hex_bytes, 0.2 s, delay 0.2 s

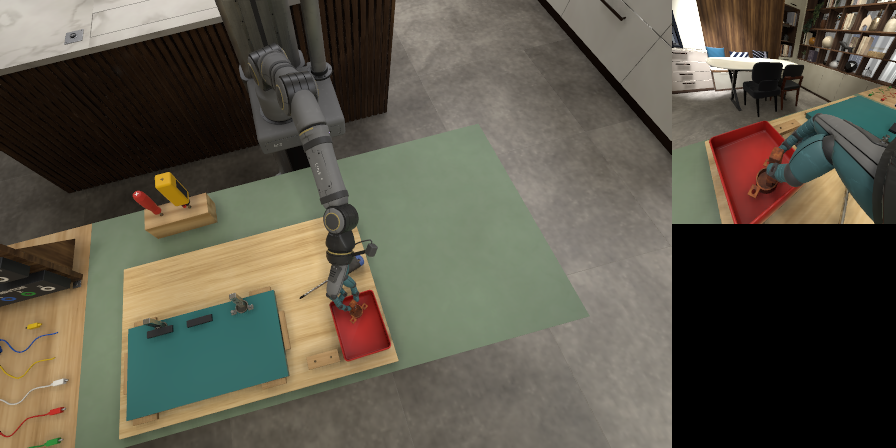R -28 822 169, 42 81 -40, -68 -1 -74, 8, tips 13 24 104, 13 53 105, 6 38 53. Base. Camera 1774, -7 90 42, 100 8 0

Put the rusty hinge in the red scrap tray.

800800800800800800C667FE7AF80080084E80180080D811800800800
